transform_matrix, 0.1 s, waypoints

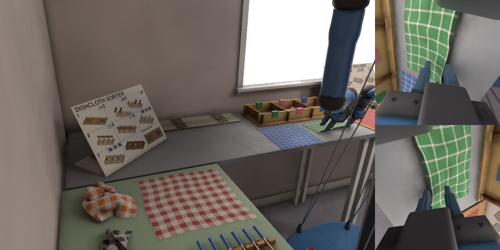R 343 -199 32, 43 0 -90, 90 0 43, 30. L 342 -61 32, 44 0 -90, -90 0 -44, 30. Base. Camera -765 1124 629, 87 -32 -38, -34 -94 0
right matrix: 0.002 0.901 0.433 0.343 1.000 0.000 -0.004 -0.199 -0.003 0.433 -0.901 0.032; gripper: 0.030
left matrix: 0.005 -0.897 0.441 0.342 -1.000 -0.004 0.004 -0.061 -0.002 -0.441 -0.897 0.032; gripper: 0.030
base: 0.000 0.000 0.000

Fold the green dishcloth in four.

right matrix: 0.001 0.896 0.444 0.343 1.000 -0.002 0.001 -0.199 0.002 0.444 -0.896 0.035
left matrix: 0.005 -0.898 0.441 0.342 -1.000 -0.003 0.004 -0.061 -0.002 -0.441 -0.898 0.042
